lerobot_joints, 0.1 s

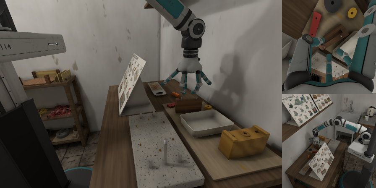R joints -15 68 59 1 52 105, 725 186 130, 0 1 -100, 0 -100 -1, 47, tips 0 -32 146, 113 -37 129, 19 26 147, -19 26 147, -113 -37 129. Torso joints 840. Base. Camera 563 -387 361, -9 91 -40, 100 8 -6
{"j1.pos": -15.3, "j2.pos": 68.5, "j3.pos": 59.4, "j4.pos": 0.7, "j5.pos": 51.6, "j6.pos": 105.1, "grip.pos": 30, "thumb_x.pos": 0.0, "thumb_y.pos": -31.9, "thumb_z.pos": 146.5, "index_x.pos": 112.9, "index_y.pos": -37.0, "index_z.pos": 129.1, "middle_x.pos": 18.7, "middle_y.pos": 25.6, "middle_z.pos": 146.5, "ring_x.pos": -18.6, "ring_y.pos": 25.6, "ring_z.pos": 146.5, "little_x.pos": -112.8, "little_y.pos": -37.0, "little_z.pos": 129.1, "t1.pos": 840.1, "forward.pos": 0.0, "left.pos": 0.0, "turn_left.pos": 0.0}

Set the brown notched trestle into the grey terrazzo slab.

{"j1.pos": -15.2, "j2.pos": 69.6, "j3.pos": 58.0, "j4.pos": 0.7, "j5.pos": 51.8, "j6.pos": 104.9, "grip.pos": 30, "thumb_x.pos": 0.0, "thumb_y.pos": -32.1, "thumb_z.pos": 146.5, "index_x.pos": 112.8, "index_y.pos": -37.0, "index_z.pos": 129.2, "middle_x.pos": 19.2, "middle_y.pos": 25.3, "middle_z.pos": 146.4, "ring_x.pos": -19.2, "ring_y.pos": 25.3, "ring_z.pos": 146.4, "little_x.pos": -113.3, "little_y.pos": -36.4, "little_z.pos": 128.5, "t1.pos": 840.0, "forward.pos": 0.0, "left.pos": 0.0, "turn_left.pos": 0.0}
